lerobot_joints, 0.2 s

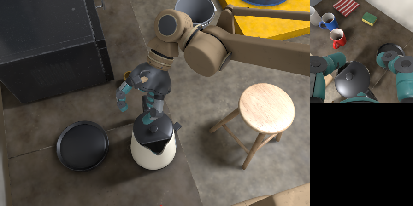R joints -33 40 121 47 97 23, 448 452 1201, -49 54 -68, 87 33 -37, 86, tips 0 -38 120, 33 19 120, -72 41 119. Torso joints 251. Camera 139 506 1890, 41 -13 -90, -29 -96 0
{"j1.pos": -32.5, "j2.pos": 40.2, "j3.pos": 121.3, "j4.pos": 46.6, "j5.pos": 97.1, "j6.pos": 23.2, "grip.pos": 64, "thumb_x.pos": 0.0, "thumb_y.pos": -38.5, "thumb_z.pos": 119.7, "index_x.pos": 33.2, "index_y.pos": 19.2, "index_z.pos": 119.6, "middle_x.pos": -71.6, "middle_y.pos": 41.3, "middle_z.pos": 118.6, "t1.pos": 250.6}

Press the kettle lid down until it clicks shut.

{"j1.pos": -34.2, "j2.pos": 38.4, "j3.pos": 125.1, "j4.pos": 46.8, "j5.pos": 96.1, "j6.pos": 24.3, "grip.pos": 65, "thumb_x.pos": 0.0, "thumb_y.pos": -38.3, "thumb_z.pos": 119.6, "index_x.pos": 33.2, "index_y.pos": 19.5, "index_z.pos": 119.5, "middle_x.pos": -71.6, "middle_y.pos": 41.2, "middle_z.pos": 118.6, "t1.pos": 250.6}
